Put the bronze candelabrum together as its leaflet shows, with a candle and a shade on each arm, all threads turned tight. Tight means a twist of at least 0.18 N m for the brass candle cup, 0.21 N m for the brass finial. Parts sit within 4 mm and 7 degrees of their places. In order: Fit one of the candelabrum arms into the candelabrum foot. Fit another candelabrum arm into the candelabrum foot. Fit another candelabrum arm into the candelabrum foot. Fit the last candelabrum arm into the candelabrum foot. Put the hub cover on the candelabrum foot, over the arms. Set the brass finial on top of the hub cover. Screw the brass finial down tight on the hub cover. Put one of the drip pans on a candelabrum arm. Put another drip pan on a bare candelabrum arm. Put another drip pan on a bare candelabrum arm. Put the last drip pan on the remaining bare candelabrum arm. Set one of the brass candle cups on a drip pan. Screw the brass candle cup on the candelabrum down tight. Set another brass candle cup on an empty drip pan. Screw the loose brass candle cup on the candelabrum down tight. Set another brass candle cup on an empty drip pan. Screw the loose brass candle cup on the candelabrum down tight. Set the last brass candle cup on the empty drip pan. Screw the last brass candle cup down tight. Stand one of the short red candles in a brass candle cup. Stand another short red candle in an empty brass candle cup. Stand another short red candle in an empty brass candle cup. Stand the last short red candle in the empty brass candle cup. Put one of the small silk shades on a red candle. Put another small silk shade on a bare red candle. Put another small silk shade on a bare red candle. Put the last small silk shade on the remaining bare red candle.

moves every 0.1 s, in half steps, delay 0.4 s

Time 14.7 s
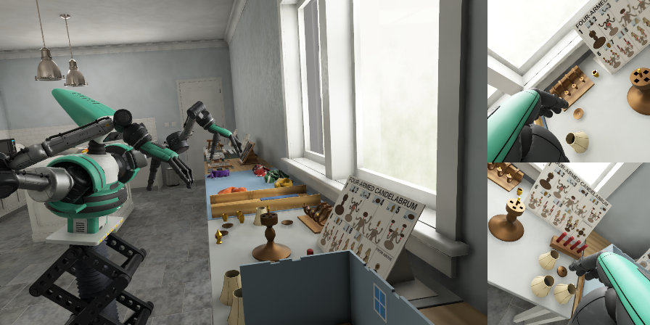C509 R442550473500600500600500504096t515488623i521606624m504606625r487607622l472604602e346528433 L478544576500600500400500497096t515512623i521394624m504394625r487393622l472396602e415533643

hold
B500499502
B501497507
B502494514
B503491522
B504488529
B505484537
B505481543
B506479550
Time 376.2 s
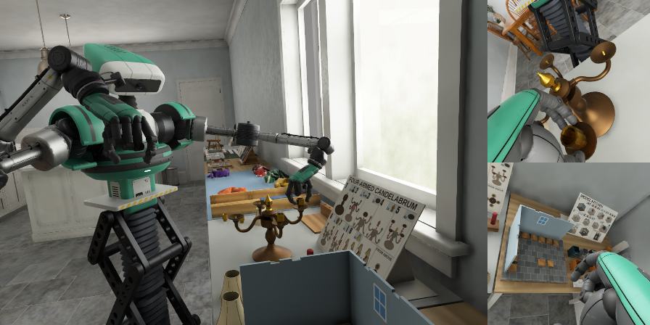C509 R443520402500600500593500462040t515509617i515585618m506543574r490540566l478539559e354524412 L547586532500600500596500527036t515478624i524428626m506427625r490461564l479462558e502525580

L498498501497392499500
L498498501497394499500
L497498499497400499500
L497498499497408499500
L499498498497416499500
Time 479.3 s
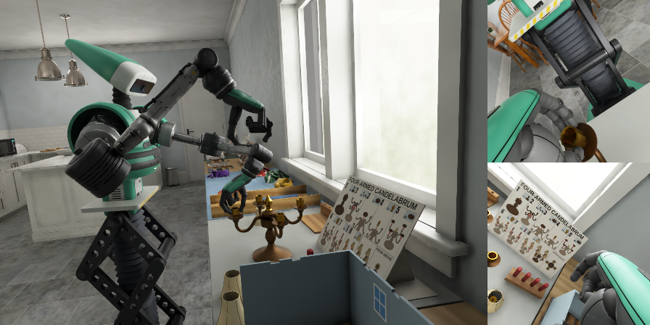C509 R503520449500600500598500522040t515509617i515585618m506543574r490540566l478539559e424524407 L486586519500600503599500512026t516474624i524433625m506433625r490457556l478458551e464534583

L499498503497494499500i500499500r500501507
L501498502493480500500r500501505l500500502
L501498502494448499500r500501503l500500502e496510555
L501500502497418499500r500500501
L499500503500400500500
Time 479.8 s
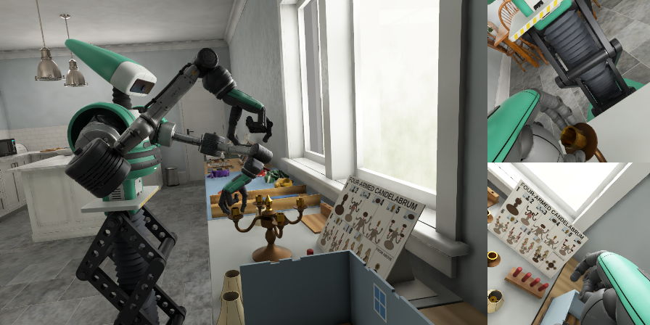C509 R503520449500600500598500522040t515509617i515585618m506543574r490540566l478539559e424524407 L486586519500600503599500512035t515478624i524428625m506428625r490459561l478460557e464534584

L498498501498396501500l501501501
L500498500498396501500e468512593
L500498500500396500500
L500500500500396500500
L497498499499396498500
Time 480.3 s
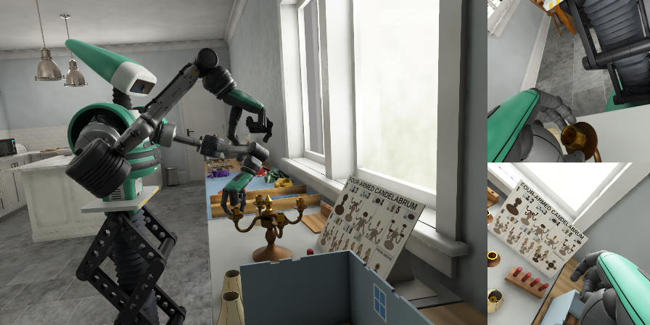C509 R503520449500600500598500522040t515509617i515585618m506543574r490540566l478539559e424524407 L486586519500600501574499567035t515478624i524428625m506428625r490460566l478460559e460539603

L497498499497396499500
L497498499498398501500
L497500499500398500500
L499500498500398500500
L501500497500402500500
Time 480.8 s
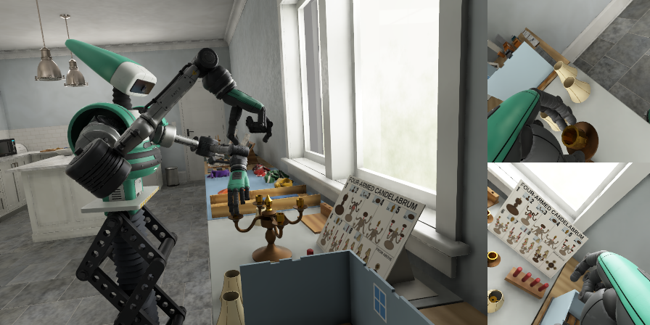C509 R503520449500600500598500522040t515509617i515585618m506543574r490540566l478539559e424524407 L486586519500600501491499600035t515478624i524428625m506428625r490460566l479461560e452539621

L502500499502414499500
L500498500502440499500
L500500500502468499500
L501500502503488501500
hold
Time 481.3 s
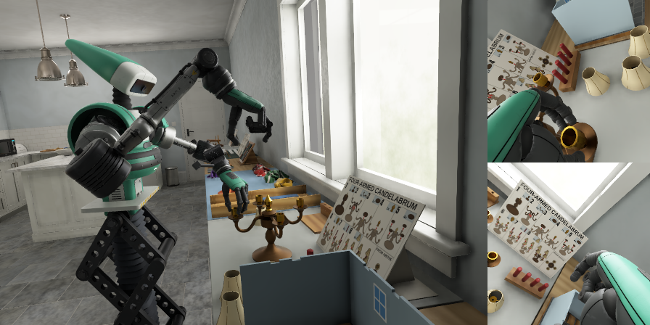C509 R503520449500600500598500522040t515509617i515585618m506543574r490540566l478539559e424524407 L486586519500600499417500556035t515478624i524428625m506428625r490460566l479461560e450547616

L500500500500498500500
hold
L500500500500500500500
L500500500500498500500
L498500501500486500500
